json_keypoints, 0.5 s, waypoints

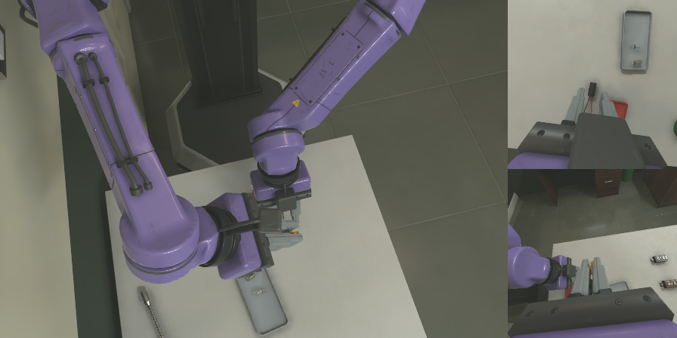R 663 -18 244, -3 71 -71, 100 4 0, 9. L 585 6 46, 35 1 -94, -1 -100 -1, 30. Camera 802 -86 845, -38 7 -92, 24 97 -2
{"right": {"points": [666.4, -102.3, 329.3, 648.8, -18.1, 244.5, 677.4, -17.1, 244.4]}, "left": {"points": [543.4, 5.1, 158.3, 585.0, -19.4, 45.6, 585.3, 30.9, 45.9]}}

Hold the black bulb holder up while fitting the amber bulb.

{"right": {"points": [666.3, -102.5, 329.3, 653.1, -18.2, 244.4, 673.1, -17.4, 244.4]}, "left": {"points": [543.5, 4.7, 147.5, 584.9, -16.1, 34.7, 585.1, 27.1, 35.1]}}
